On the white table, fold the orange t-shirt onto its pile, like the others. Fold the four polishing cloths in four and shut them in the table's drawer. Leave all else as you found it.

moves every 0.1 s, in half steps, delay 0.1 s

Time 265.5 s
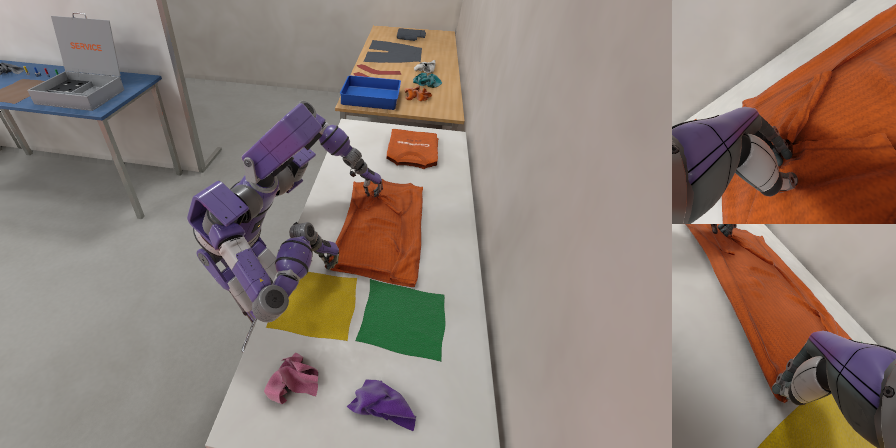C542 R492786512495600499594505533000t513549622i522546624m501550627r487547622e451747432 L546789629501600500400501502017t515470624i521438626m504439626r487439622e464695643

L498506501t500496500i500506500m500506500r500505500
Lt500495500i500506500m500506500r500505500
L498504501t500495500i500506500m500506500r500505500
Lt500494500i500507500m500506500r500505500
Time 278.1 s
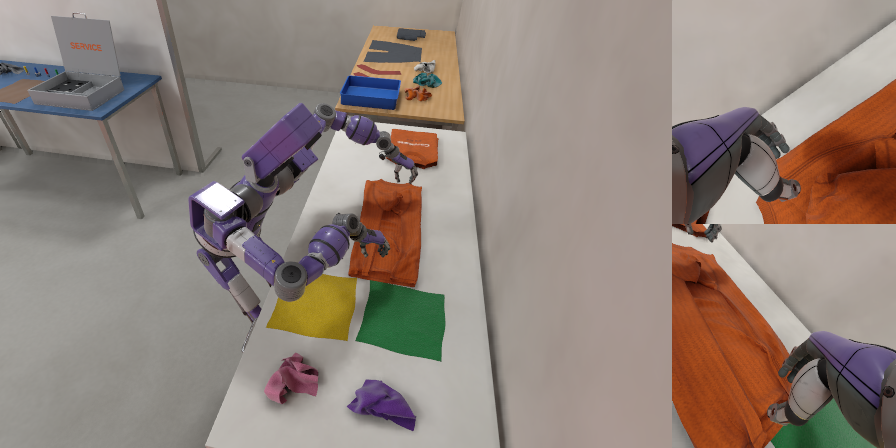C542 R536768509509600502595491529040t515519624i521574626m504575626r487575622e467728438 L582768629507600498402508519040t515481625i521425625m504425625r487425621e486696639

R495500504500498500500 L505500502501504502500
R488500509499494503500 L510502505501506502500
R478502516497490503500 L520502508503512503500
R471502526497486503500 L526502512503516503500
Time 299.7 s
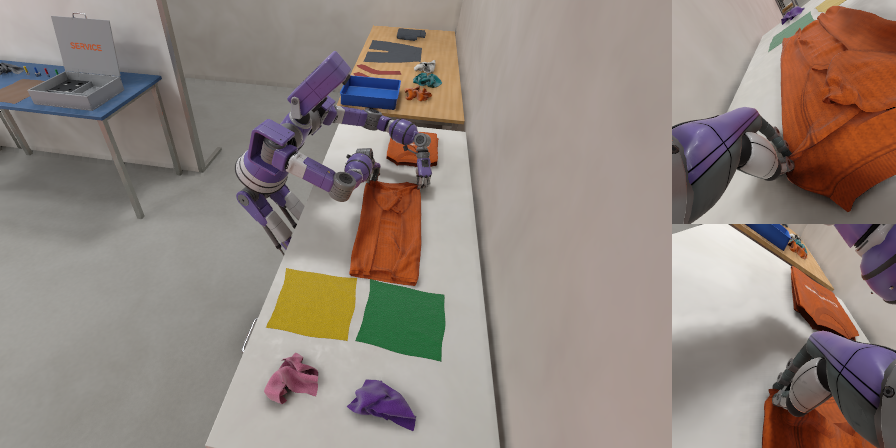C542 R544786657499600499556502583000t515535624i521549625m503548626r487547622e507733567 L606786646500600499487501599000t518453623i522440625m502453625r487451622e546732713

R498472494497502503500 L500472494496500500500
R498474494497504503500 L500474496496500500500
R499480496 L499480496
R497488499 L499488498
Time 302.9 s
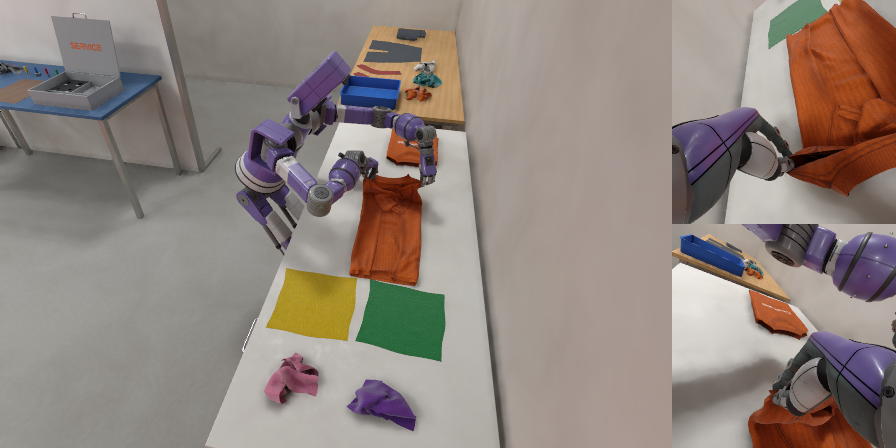C542 R537763628505597524570480568000t515535624i521549625m503548626r487547622e483728534 L601762616504597524481478596000t519453623i522440625m502453625r487451622e555718688

R495494470506502500500 L496496472506500498500
R496498478504502500500 L497498480504500499500
L498498490
R499498498 L499498496
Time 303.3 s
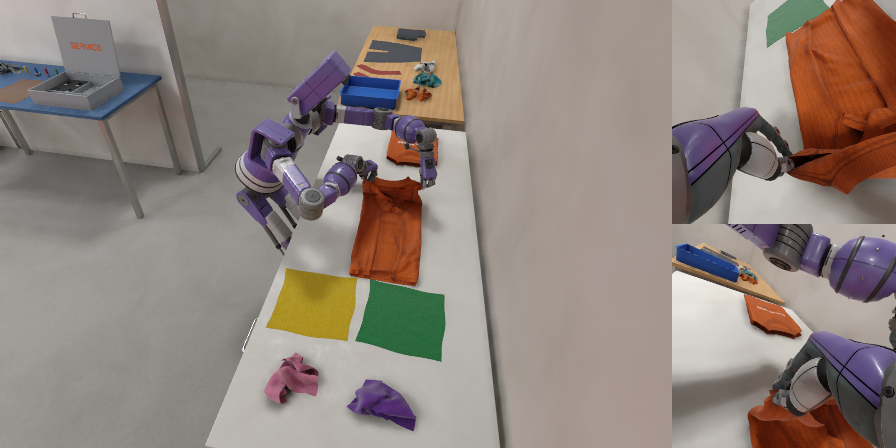C542 R536762623505596527571477566000t515535624i521549625m503548626r487547622e478728530 L600762611505596527480475595000t519453623i522440625m502453625r487451622e555717683

hold
R500500500
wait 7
B501498500
B502493500
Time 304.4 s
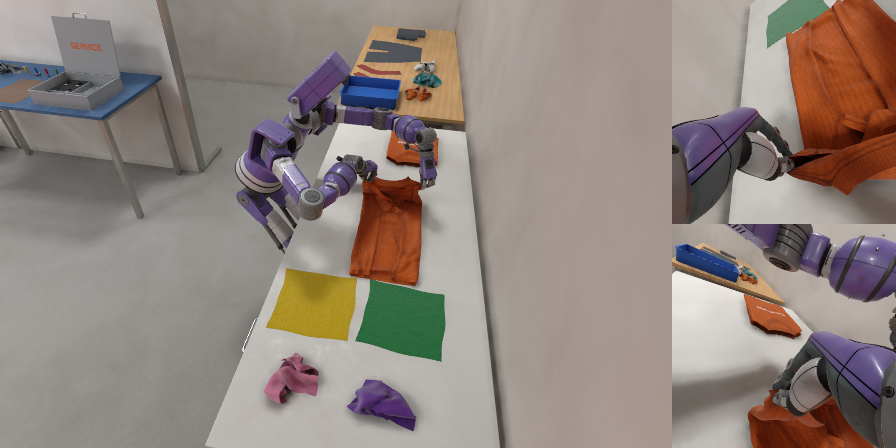C542 R536762623505596527571478566000t515535624i521549625m503548626r487547622e478728530 L600762611505596526480475595000t519453623i522440625m502453625r487451622e555717683

B503488500
B504483500
B505478500
B505474500
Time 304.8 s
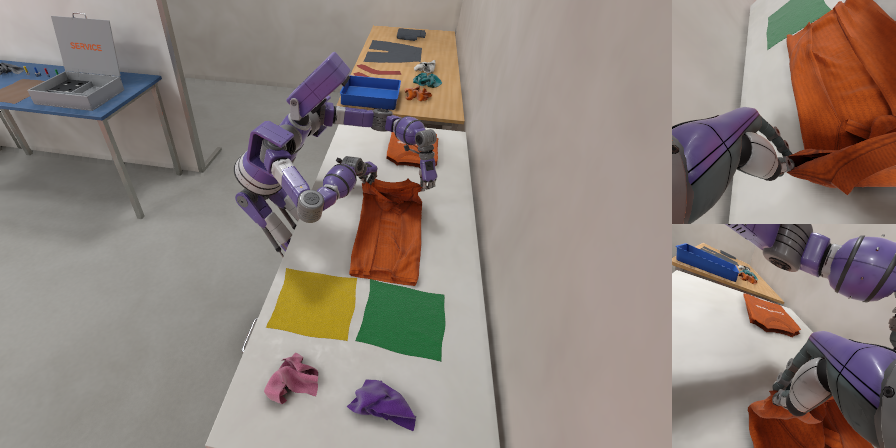C542 R535762618505596527571478566000t515535624i521549625m503548626r487547622e476728523 L599762606505596526480475595000t519453623i522440625m502453625r487451622e554717676

B506471501
B507469501
B508467500
B509464500
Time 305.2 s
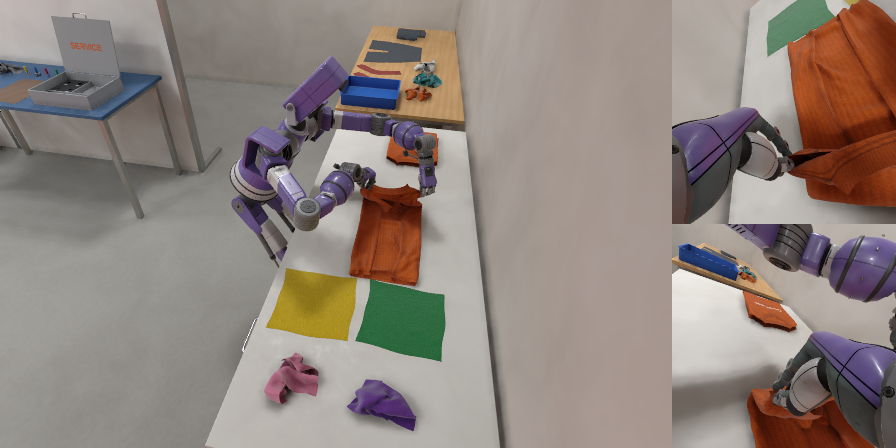C542 R533762605505596527571478567000t515535624i521549625m503548626r487547622e474728510 L596762593505596526480475595000t519453623i522440625m502453625r487451622e551717663

B509463500
B509462501
B509462501
B508463500
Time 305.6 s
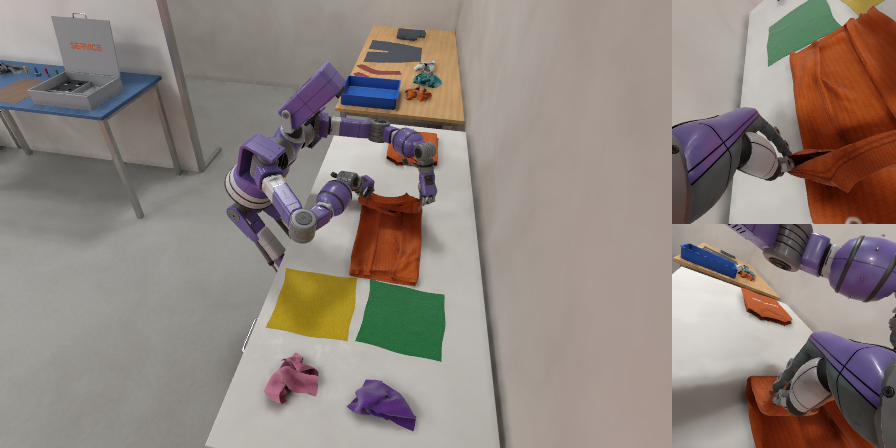C542 R530762589505596527571478567000t515535624i521549625m503548626r487547622e471728494 L593762577505596526480475595000t519453623i522440625m502453625r487451622e548717646

B508465500
B508467500
B507470501
B506474500
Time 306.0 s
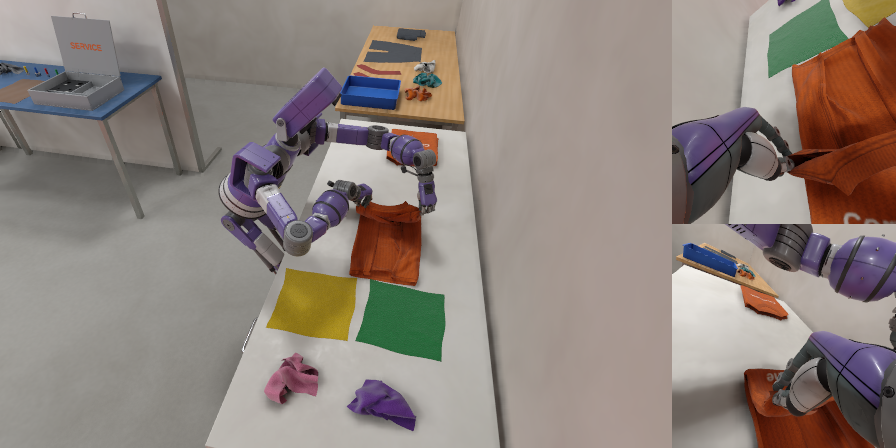C542 R527762574505596527571477567000t515535624i521549625m503548626r487547622e468728479 L590762562505596527480475595000t519453623i522440625m502453625r487451622e545717632

B505477500
B504481500
B503485500
B503491500
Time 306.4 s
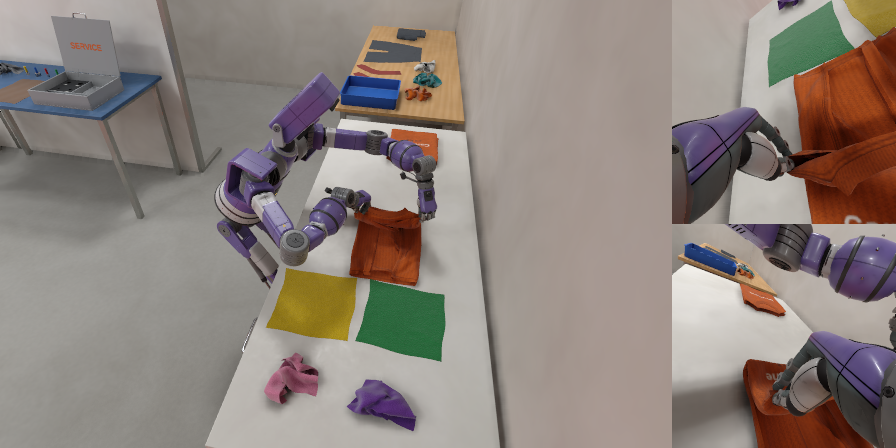C542 R525762565505596527571477567000t515535624i521549625m503548626r487547622e466728471 L589762552505596527480475595000t519453623i522440625m502453625r487451622e543717623

B501496500
hold
hold
hold
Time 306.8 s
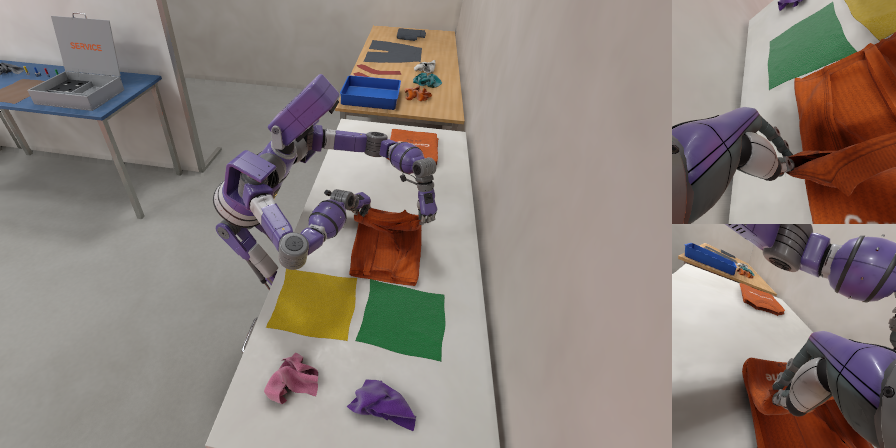C542 R524762563505596527571477567000t515535624i521549625m503548626r487547622e466728470 L588762551505596527480475595000t519453623i522440625m502453625r487451622e543717622

hold
hold
hold
hold
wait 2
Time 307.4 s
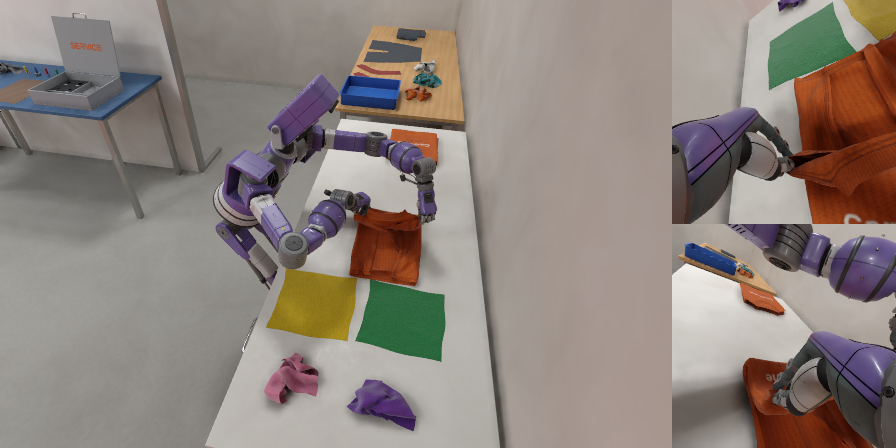C542 R524762563505596527571477567000t515535624i521549625m503548626r487547622e466728470 L588762551505596526480475595000t519453623i522440625m502453625r487451622e543717622

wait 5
B500498500
B501494500
B503487500
B505481500
B506475500
